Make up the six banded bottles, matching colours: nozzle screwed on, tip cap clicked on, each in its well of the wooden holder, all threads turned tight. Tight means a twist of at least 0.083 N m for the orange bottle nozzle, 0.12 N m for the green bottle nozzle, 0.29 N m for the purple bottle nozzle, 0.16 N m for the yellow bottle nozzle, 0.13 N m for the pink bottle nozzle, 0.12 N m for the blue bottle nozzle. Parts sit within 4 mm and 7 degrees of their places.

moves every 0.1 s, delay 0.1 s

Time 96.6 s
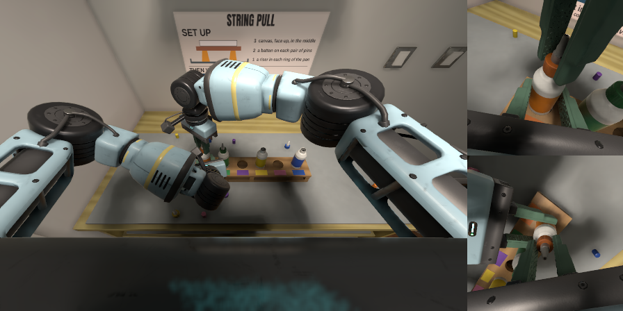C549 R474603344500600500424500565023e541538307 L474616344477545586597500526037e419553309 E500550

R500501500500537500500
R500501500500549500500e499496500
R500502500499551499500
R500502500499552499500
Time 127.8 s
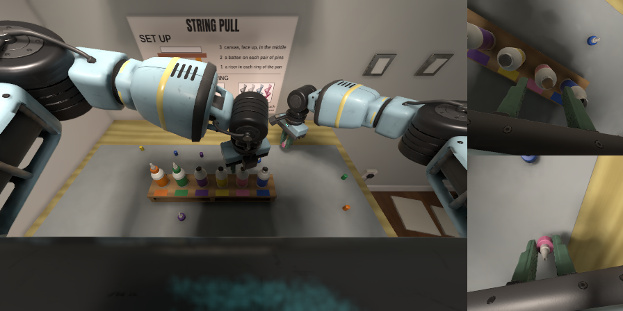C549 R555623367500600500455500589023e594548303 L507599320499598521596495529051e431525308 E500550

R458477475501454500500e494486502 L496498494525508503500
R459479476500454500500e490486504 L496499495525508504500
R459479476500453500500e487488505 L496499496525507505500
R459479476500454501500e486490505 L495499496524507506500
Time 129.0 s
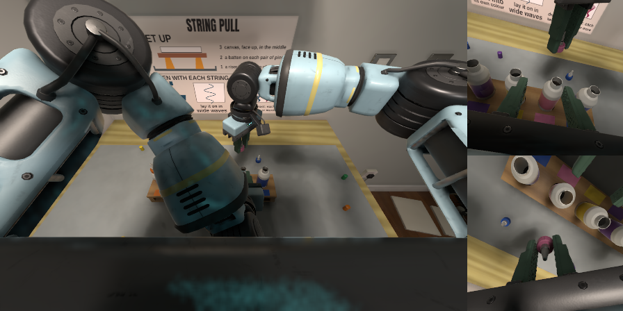C549 R505597339500600500431500428023e576535308 L503599314501546589600499499051e460519303 E500550

hold
hold
hold
hold
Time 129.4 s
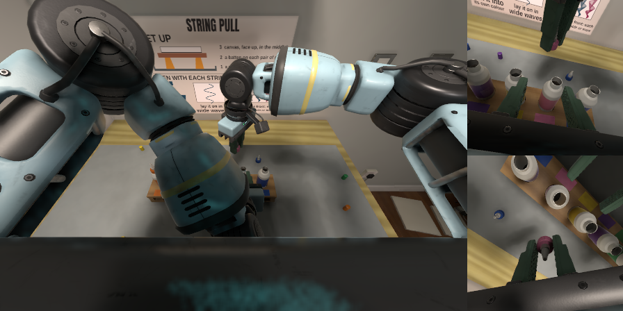C549 R503595338500600500439500421023e574534308 L503599314501545589600500499051e460519303 E500550

Le496506503
Le491512506
L499501500
hold
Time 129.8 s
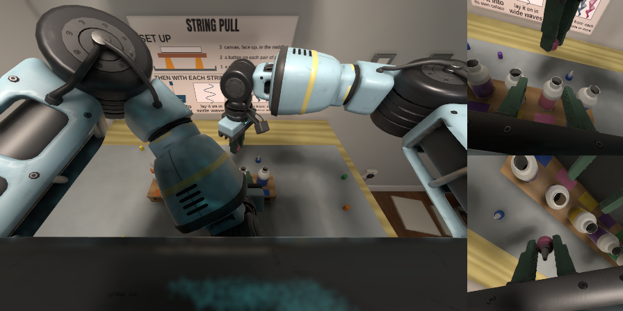C549 R503596338500600500439500421023e574535308 L503599314501546589600500499051e459522305 E500550

hold
R500500500
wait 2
B498499500
B488496500
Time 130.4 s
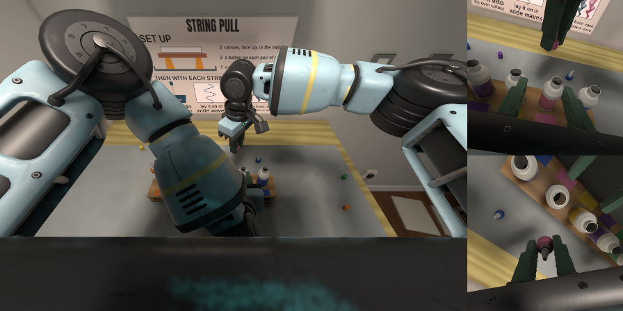C549 R503596338500600500439500421023e574535308 L503599314501545589600500499051e458523305 E500550

B474492500
B465488500
B466488500
B477492500
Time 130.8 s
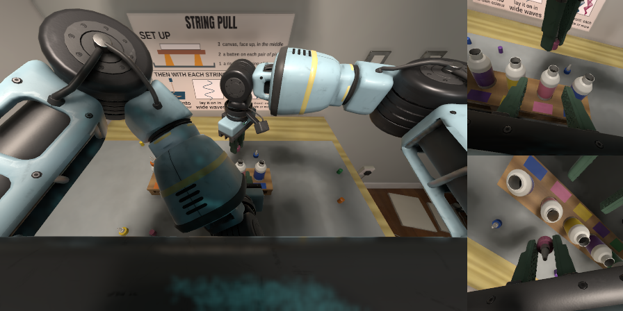C550 R503596338500600499439499421023e574535308 L503599314501546589600499499051e458523304 E500550

hold
hold
hold
hold
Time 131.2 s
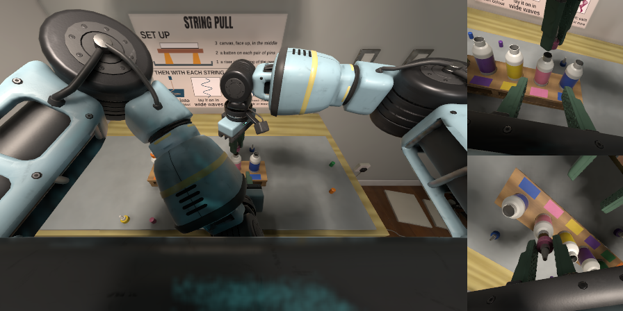C549 R503596338500600500439500421023e574535308 L503599314501545589600500499051e458523305 E500550

hold
hold
hold
hold
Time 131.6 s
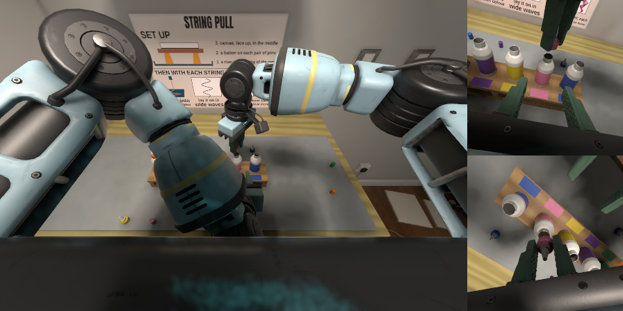C549 R503596338500600500439500421023e573535309 L503599314501545589600500499051e458523305 E500550

hold
hold
L500507503
L500515508
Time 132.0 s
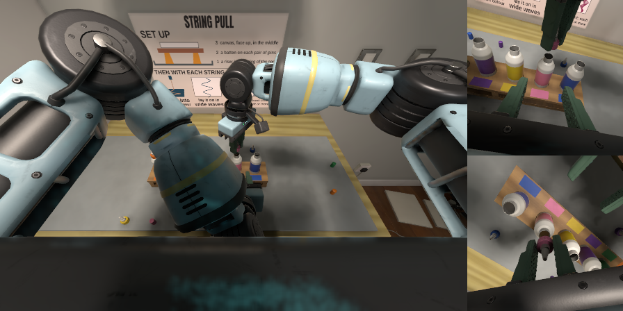C549 R503596338500600500439500421023e574535309 L503599314501545589600500499051e458523305 E500550

L500523513
L500526515
L500522513
L500516509
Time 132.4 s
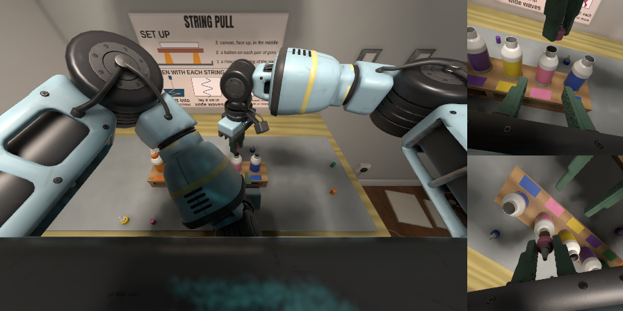C549 R503596338500600500439500421023e574535308 L503608319501545589600500499051e459528306 E500550

L500508504500500501500
hold
hold
R500507500 L500501506
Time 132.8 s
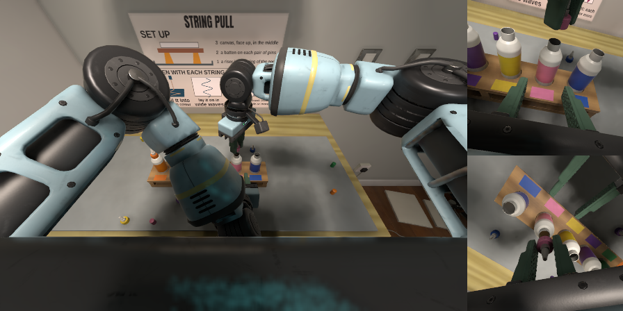C549 R503596338500600500439500421023e574535308 L503612321501545589600500499051e460531306 E500550

R500513500 L501504514
R501514500 L501506522
R501510500 L500506525
R500508500 L499506526
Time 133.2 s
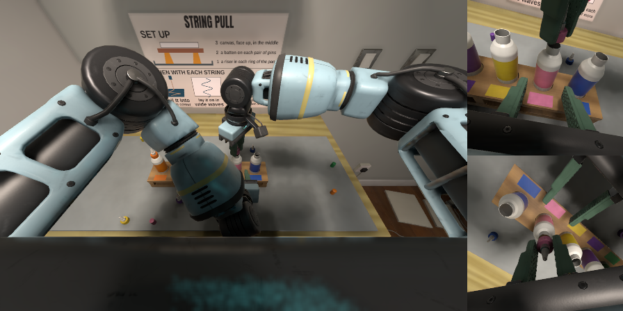C549 R503600338500600500439500421023e574537309 L504613327501545589600500499051e458531307 E500550

R500507500 L500506523
R500504500 L500505517
L500503510
L500501505
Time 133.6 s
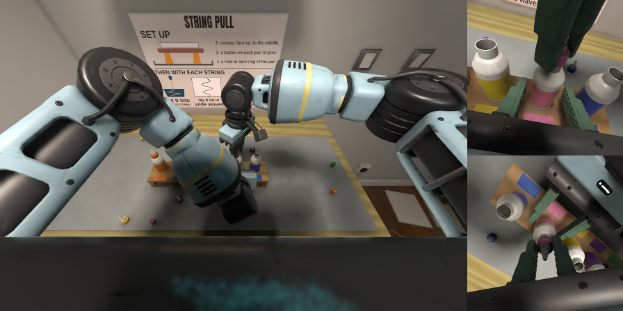C549 R503602338500600500439500421023e574538309 L504616337501545589600500499051e456532308 E500550

hold
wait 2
R500500500
R500498500
hold
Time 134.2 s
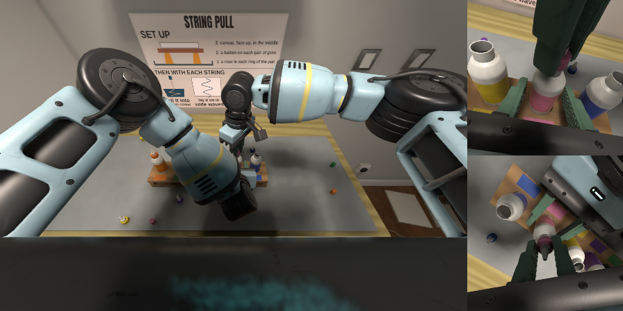C549 R503602338500600500439500421023e574538309 L504616338501545589600500499051e456532308 E500550

hold
R500502500
R500504500
R500504500
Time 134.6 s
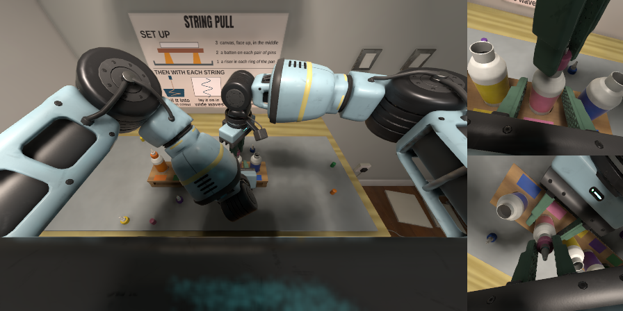C549 R503602338500600500439500421023e574538309 L504616338501545589600500499051e456532308 E500550

hold
R500500500
hold
L500500500500500500496
R500502500
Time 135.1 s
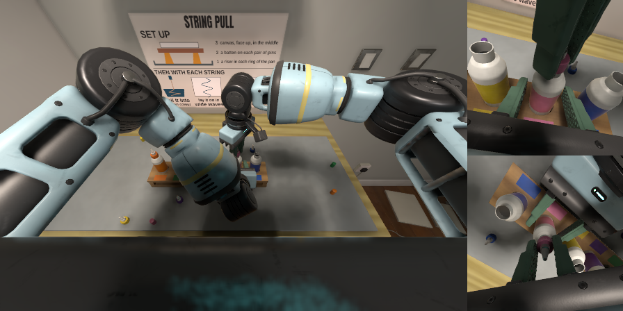C549 R503603338500600500439500421023e574539309 L504616338501545589600500499051e456532308 E500550

R500504500500504500500 L500500500500500500496
R500504500500523500500e500498500
R500502500499542500500e499496500 L500500500500500500496
R500502500499552500500
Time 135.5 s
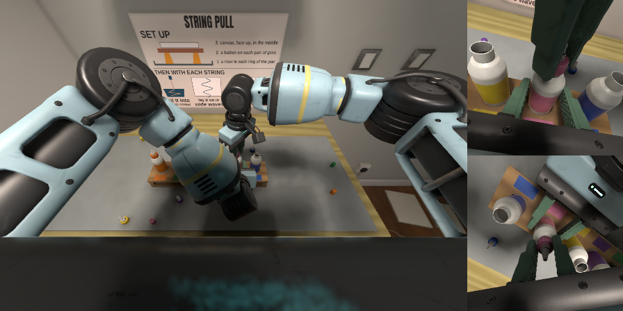C549 R503603338500600500429500430023e573538309 L504616338501545589600500499044e455532308 E500550

R499502500499555500500 L500500500500500500496
R499502499500555500500e499497500
R499502500500555499500 L500500500500500500496
R499502500499555500500
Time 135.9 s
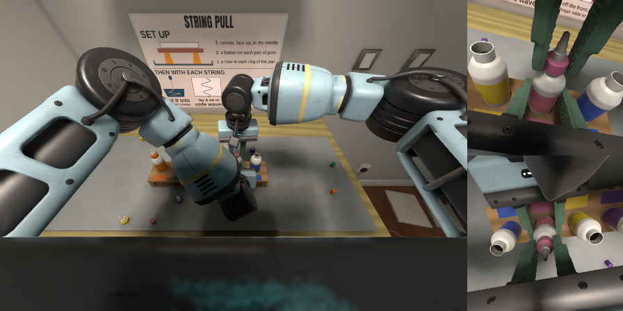C549 R503603338500600500400500502023e573537309 L504616338501545589600500499038e455532308 E500550

R500502500499555500500e499496500 L500500500500500500496
R500502500499555500500 L500500500500500500505
R499502500499554499500
R500502500499554499500e497496500
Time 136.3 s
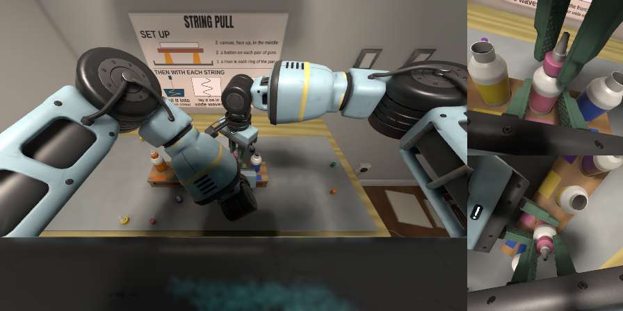C549 R503603338499600500433499574023e573536309 L504616338501545589600500499037e455532308 E500550

R500502500499555500500
R500502500499555500500
R500502500499555499500e497495500
R500502499499554499500
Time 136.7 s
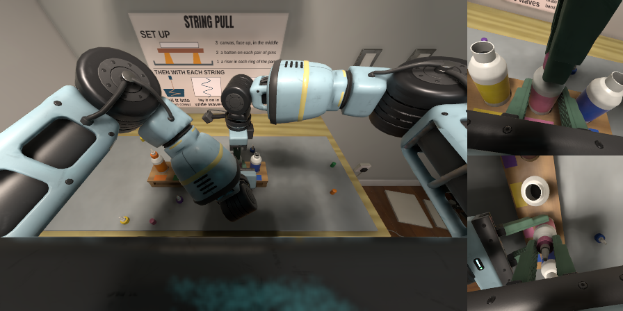C549 R503604338500600501507500600023e573534309 L504616338501545589600500499037e455532308 E500550

R500502499499554499500
R500502499499554500500e497495499
R500502499499555500500
R500502499499555500500
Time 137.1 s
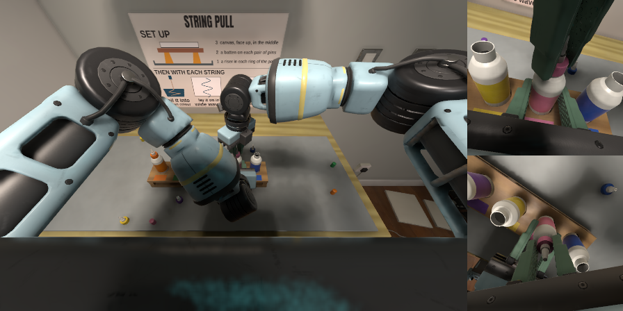C549 R503604338500600501577499564023e572532308 L503616338501545589600500499037e455532308 E500550

R500503500499555500500e497494500
R500503500499554500500
R500503499499555499500
R500503499499554499500e497494499
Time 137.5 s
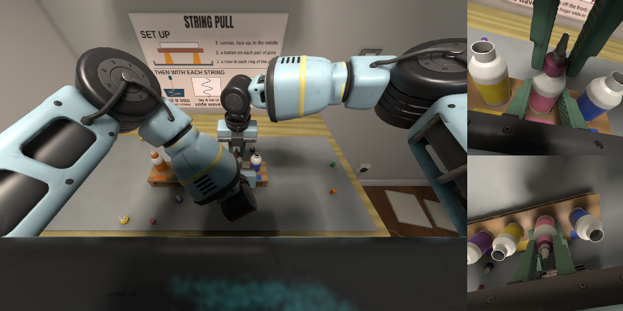C549 R503604339500600500599500488023e571529308 L504616338501545589600500499037e455532308 E500550

R500503499499554500500
R500503499499555500500e497493499
R500503499499554500500
R500503499499554500500
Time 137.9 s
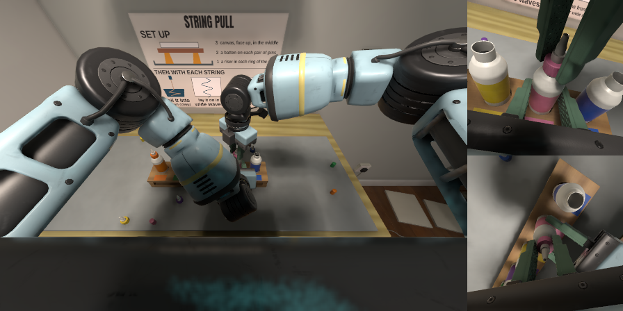C549 R503604338500600500559500420023e570526307 L503616338501545589600500499037e455532308 E500550

R500503499499551500500e495492498
R499503499499532500500
hold
hold
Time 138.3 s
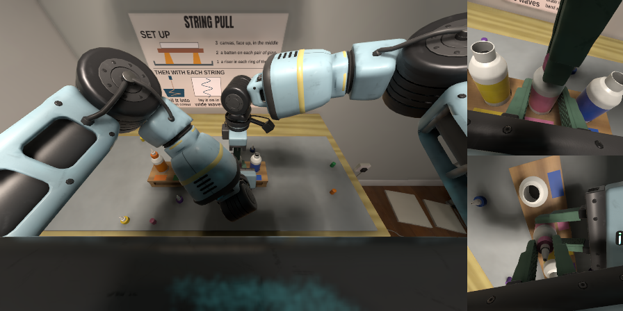C549 R503604339500600500496500400023e568523307 L504616338501545589600500499037e455532308 E500550

hold
R500500500500500500500
hold
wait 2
R500500500500500500510
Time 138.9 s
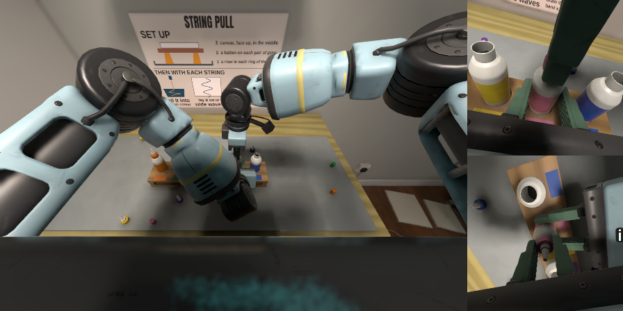C549 R503604339500600501494500400023e568523307 L504616338501545589600500499037e455532308 E500550

R500500500500500500508
hold
hold
R500500500499491500500
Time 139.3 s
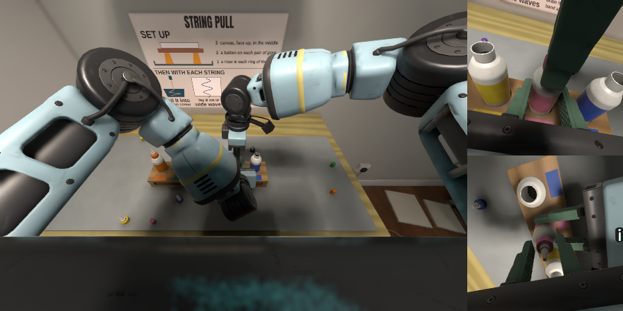C549 R503604339500600501494501400033e568523307 L504616338501545589600500499037e455532308 E500550

R499500499499471500500
R499500499500454500500e501508502
R500500500501447500500
R500500501501445501500e503507501
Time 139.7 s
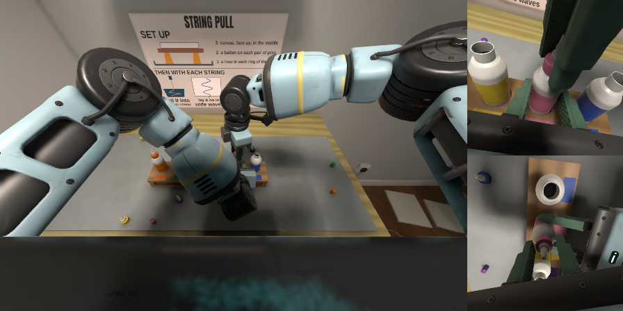C549 R503604338500600500541500409031e569525307 L504616338501545589600500499037e455532308 E500550

R500500500500444501500
R500500500500444500500
R500501500500444500500e502507502 L500501500
R500500500500444501500
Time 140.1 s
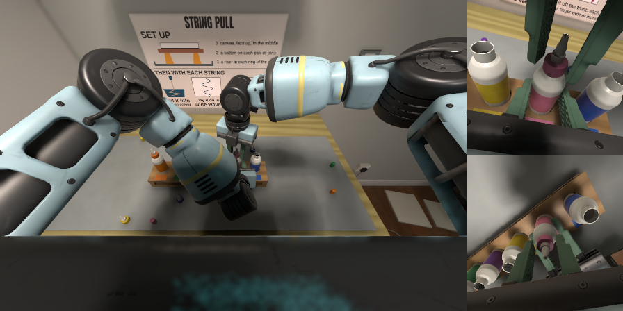C549 R503604339501600500595499469031e570529308 L504616338501545589600500499037e456532308 E500550

R500499500501444501500e503505501
R500499501501445500500
R500500500501444500500e501505500
R500501500500445500500
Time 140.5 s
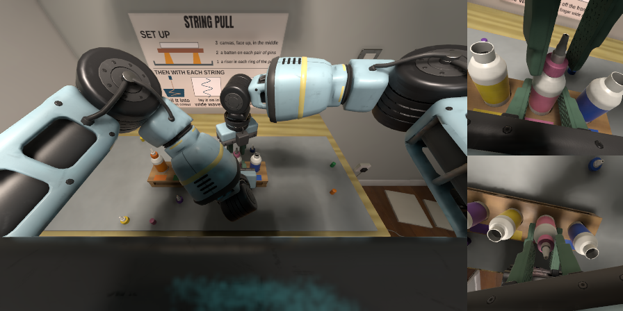C549 R503604338500600500587500550031e571531308 L504616338501545589600500499037e455532308 E500550

R500500501500444500500e502505500
R500501500500444501500
R500500500501445501500e503504500
R501500500501444500500
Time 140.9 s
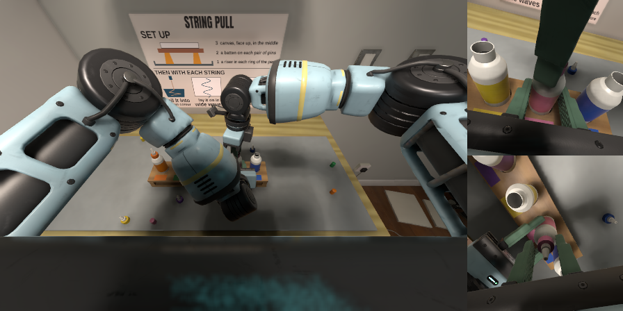C549 R503604339500600500522500598031e572534309 L504616338501545589600500499037e456532308 E500550

R500500500501444500500e501503501
R500501500500444500500
R500500500500445500500e501504500
R500499501501445501500
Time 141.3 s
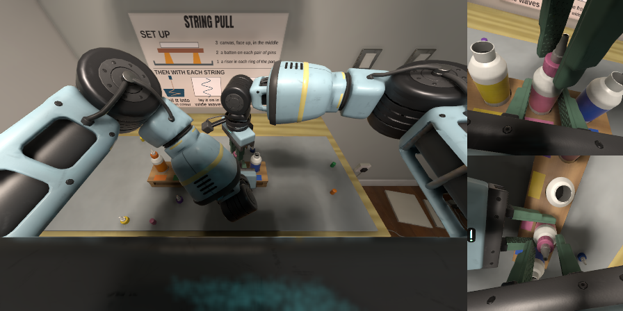C549 R503604338500600500442500582031e573536309 L504616338501545589600500499037e456532308 E500550

R500500501501444501500e501502500
R500501499500451500495
R499500500500472500500
R500500500500491500495
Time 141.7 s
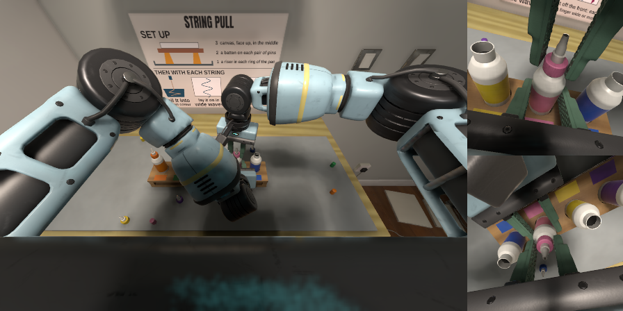C549 R503604338500600500402500521026e573537309 L504616338501545589600500499037e456532308 E500550

R500500500
R500500500500500500495
hold
R500500500500507500500
R500501500500527500500
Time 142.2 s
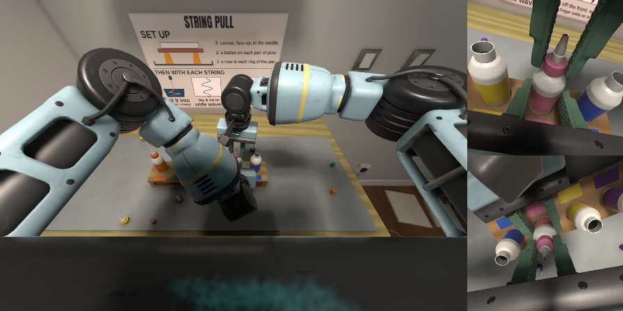C549 R503604338500600500402500518023e573537309 L504616338501545589600500499037e456532308 E500550

R500501500500545500500e499496500
R500501500500552500500
R500501500499552500500
R500501500499553500500e498496500
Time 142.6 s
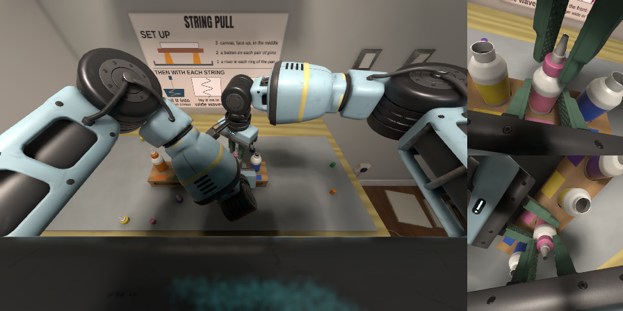C549 R503604338500600501427499568023e573536309 L504616338501545589600500499037e456532308 E500550

R500501500499553499500
R500501500499553499500
R500501500499553499500e499495499
R500502500499553500500
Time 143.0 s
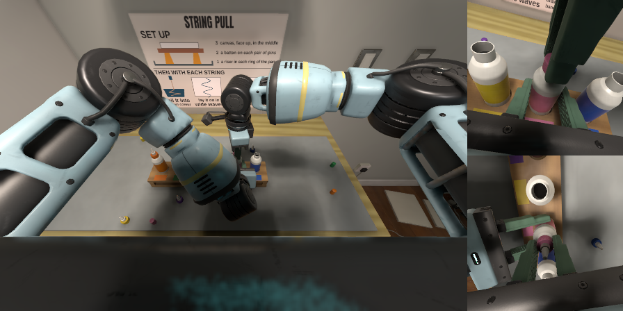C549 R503604339500600501497499600023e573535309 L504616338501545589600500499037e456532308 E500550

R500502499499553499500
R500502499499553499500e497494500
R500502499499553500500
R500502500499553500500
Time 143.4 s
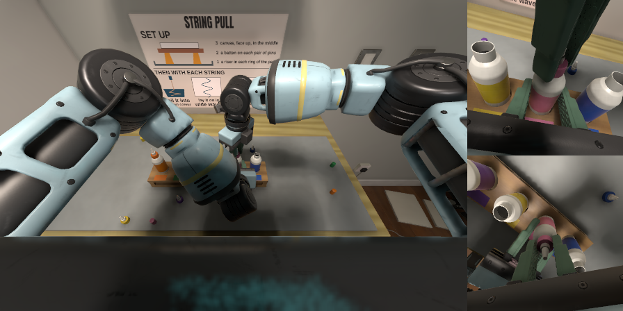C549 R503604339501600501569499573023e572532309 L504616338501545589600500499037e456532308 E500550

R500502500499553500500e498495499
R500502499499554500500
R500502499499553500500
R500502499499553500500e497494499
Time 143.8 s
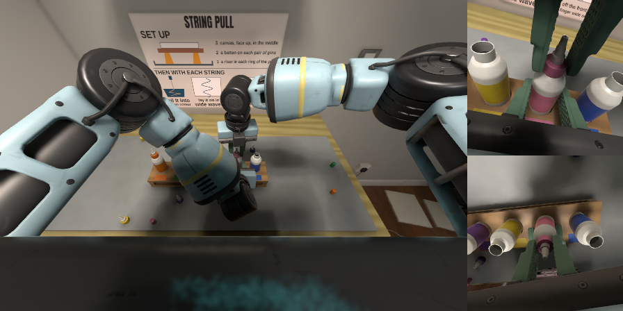C549 R503604339500600500600500502023e571530308 L504616338501545589600500499037e456532308 E500550

R499502499499553500500
R499502499499554499500
R499502499499554499500e496493499
R500502500499554500500
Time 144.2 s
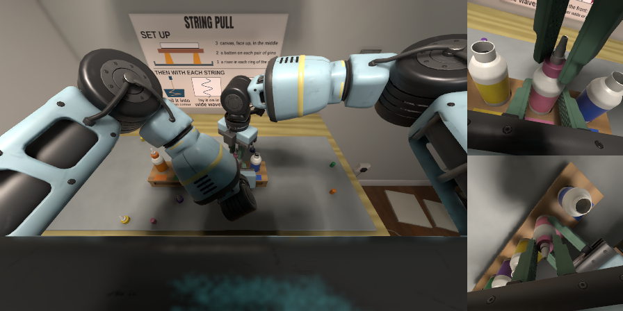C549 R503604339500600500572500430023e570528308 L504617338501545590600500499037e456532308 E500550

R500502500499548500500
R501502500500528499500
hold
hold
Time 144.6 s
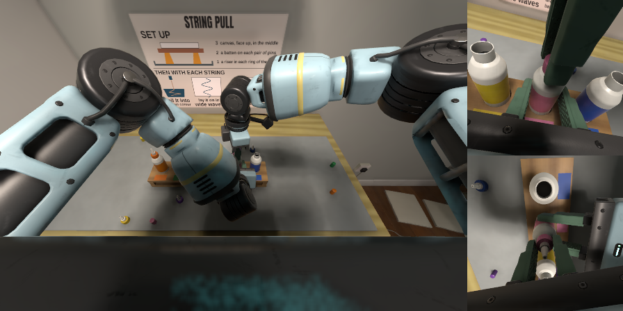C549 R503604339500600500518500402024e569525307 L504616338502545589600500498037e455532308 E500550

R500500500500500500500
hold
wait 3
R500500500500500500512 L500500500499500500513
hold
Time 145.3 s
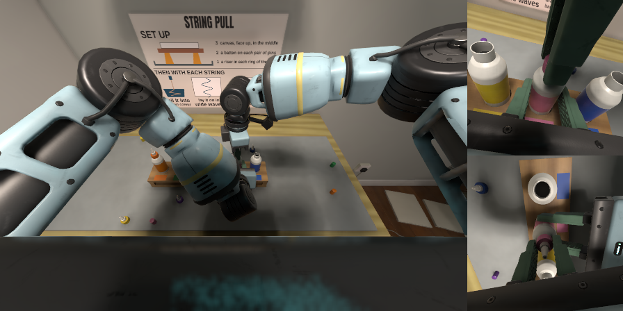C549 R503604339500600500517500401023e569525307 L504616338501545589600500498037e456532308 E500550

hold
hold
hold
hold
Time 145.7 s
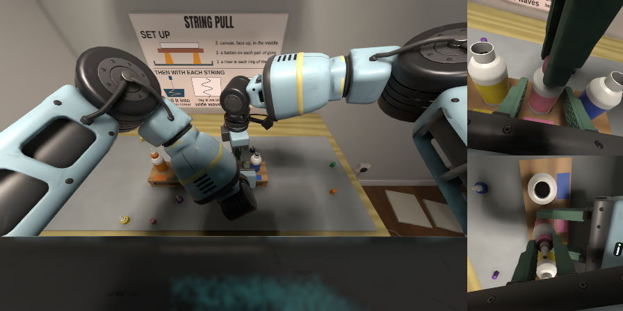C549 R503604338500600500517500401028e569525307 L504616338501546589600500498050e455532308 E500550

hold
hold
R500497500500501500500 L500500496
R501490500499501500500 L500498489
R501481501499499500500 L501495479
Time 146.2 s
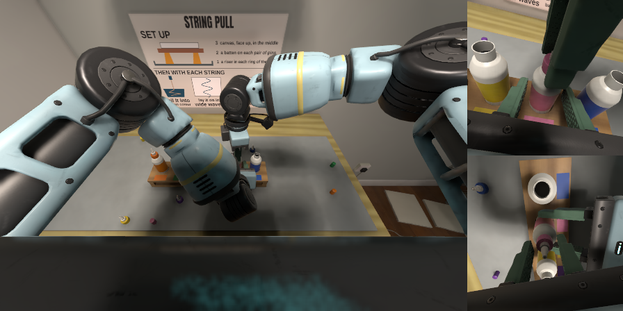C549 R503603338500600500516500401035e569525307 L504616337501546589600500499050e455532308 E500550

R502472502500495500500 L501492469
R504473505500486500500 L507492468
R507482510500474500500 L517494474
R510495516500464501500e504505501 L527497484
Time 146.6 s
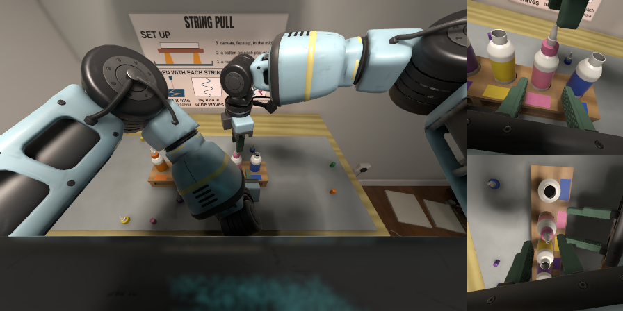C549 R504593340500600500530500405035e571521306 L506613325502546589600500498050e459531307 E500550

R511504520500457501500e504510502 L534499494e518516496
R512512520501454501500e503516504 L532500500e508523500
R512520520501453500500e503520505 L523501501e502524502
R511521520501454500500e501520504 L513499501e499516501
